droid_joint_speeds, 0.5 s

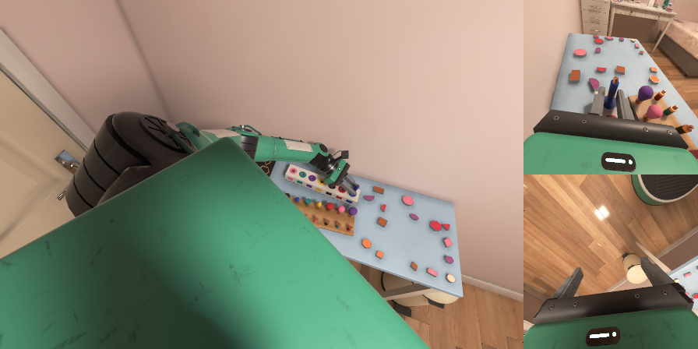R joints -35 104 -5 107 90 -48 21, 409 -560 254, 0 0 -100, 0 100 0, 110. L joints 38 28 -63 45 140 -50 68, 658 177 69, 27 -86 -43, -96 -30 0, 22. Torso joints 865. Base. Head 52 57. Camera 98 53 863, 33 43 -84, 79 -62 0

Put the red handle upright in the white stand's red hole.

[0.00, 0.00, 0.00, 0.00, 0.00, 0.00, 0.00, 0.00, -0.03, 0.12, -0.01, 0.15, -0.03, 0.03, 0.06, 0.80, 0.000, 0.000, 0.000, 0.000, 0.00, 0.00]
